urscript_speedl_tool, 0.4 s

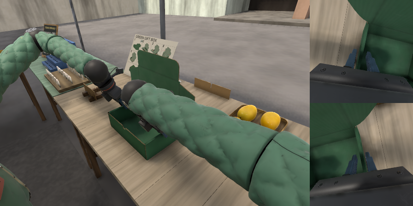R 5 427 480, 32 90 28, 65 0 -76, 25. L -166 428 676, 32 91 27, 65 0 -76, 29. Base. Camera 513, -3 53 85, 100 5 0

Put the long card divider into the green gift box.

speedl(in_tool([0.015, 0.192, -0.076, 0.11, 0.03, -0.37]), a=5) # right
rq_move(161) # right
speedl(in_tool([-0.004, -0.133, -0.051, -0.12, -0.11, 0.54]), a=5) # left
rq_move(187) # left
set_base([0.000, 0.000, 0.000])
